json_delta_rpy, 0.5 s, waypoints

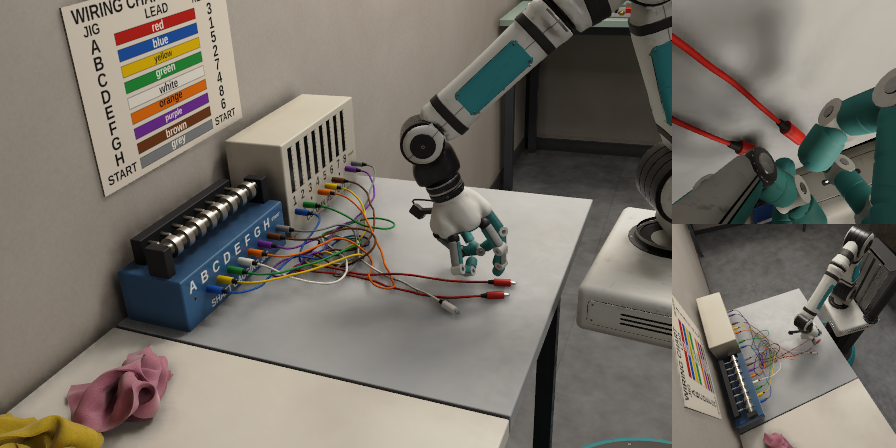R 327 182 34, -38 -13 -92, -87 -30 40, 35, tips 0 28 100, 26 -8 108, 14 19 146, -14 20 146, -26 -9 108. Camera -70 1227 666, 50 -75 -43, -85 -52 -8

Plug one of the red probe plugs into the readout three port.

{"arm": {"position": {"x": -0.8, "y": 0.8, "z": -24.3}, "rotation": {"roll": 0.2, "pitch": 0.3, "yaw": -1.2}, "thumb": {"thumb_x": 0.0, "thumb_y": 0.1, "thumb_z": -0.1}, "index": {"index_x": 0.1, "index_y": 0.0, "index_z": 0.1}, "middle": {"middle_x": -0.1, "middle_y": -0.1, "middle_z": 0.0}, "ring": {"ring_x": -0.3, "ring_y": 0.0, "ring_z": 0.0}, "little": {"little_x": 0.2, "little_y": 0.1, "little_z": 0.6}}}
